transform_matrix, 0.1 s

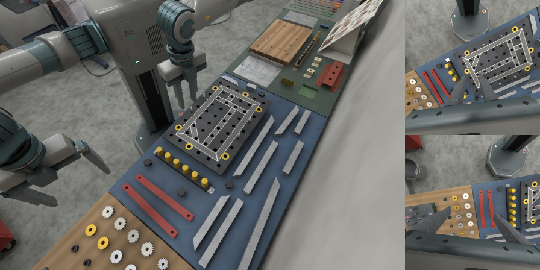R 584 -431 282, -1 1 -100, 0 100 1, 128. L 511 -49 272, -1 1 -100, 0 100 1, 38. Base. Camera 899 -263 755, -44 30 -85, 60 80 -2
right matrix: -1.000 0.000 -0.008 0.584 0.000 1.000 0.007 -0.431 0.008 0.007 -1.000 0.282; gripper: 0.128
left matrix: -1.000 -0.003 -0.006 0.511 -0.003 1.000 0.008 -0.049 0.006 0.008 -1.000 0.272; gripper: 0.038
base: 0.000 0.000 0.000

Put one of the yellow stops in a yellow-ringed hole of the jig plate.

right matrix: -1.000 0.000 -0.002 0.587 0.000 1.000 0.000 -0.439 0.002 0.000 -1.000 0.257
left matrix: -1.000 -0.002 -0.005 0.502 -0.002 1.000 0.001 -0.111 0.005 0.001 -1.000 0.249
